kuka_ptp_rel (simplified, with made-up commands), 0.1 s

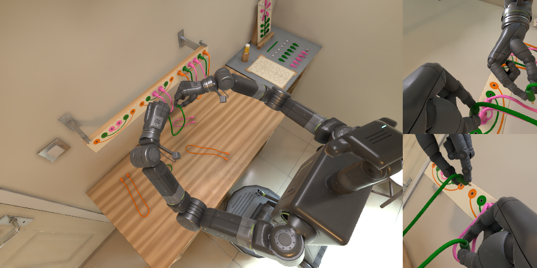R joints 77 17 -48 76 74 -45 -3, 629 48 415, 34 55 -77, 51 58 64, 2, tips 15 33 124, 16 57 126, 7 45 63, -10 42 56, -22 42 51. L joints 66 20 -10 81 81 -67 -60, 626 136 491, 71 -46 -53, 0 76 -65, 2, tips 13 -35 125, 16 -58 126, 7 -44 64, -10 -43 56, -22 -42 52. Torso joints 333. Base. Camera 208 368 1100, 32 -35 -88, -77 -64 -2

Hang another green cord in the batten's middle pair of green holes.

R: PTP_REL {A1 0.99, A2 0.01, A3 0.45, A4 -0.40, A5 0.25, A6 0.61, A7 -3.74}
R: GRIP(0.5)
L: PTP_REL {A1 0.32, A2 -0.42, A3 0.19, A4 -1.04, A5 0.30, A6 0.35, A7 -0.34}
L: GRIP(0.0)
